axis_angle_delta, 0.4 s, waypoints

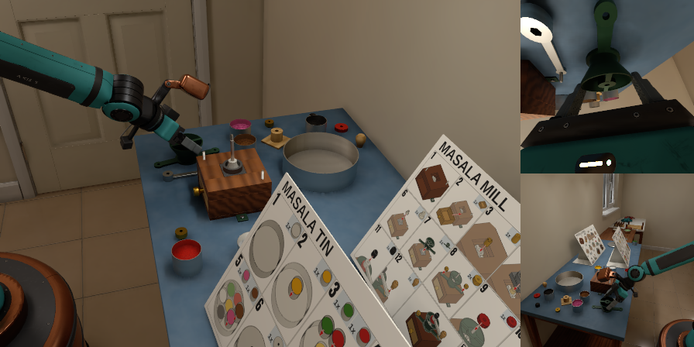R 652 27 53, 63 18 -75, -28 96 0, 83. Camera 364 -1056 747, 34 74 -58, 91 -41 1

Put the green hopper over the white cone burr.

position: 2.1 -8.5 12.8; rotation: 0.01 -0.02 -1.00 24.0; gripper: 7.3
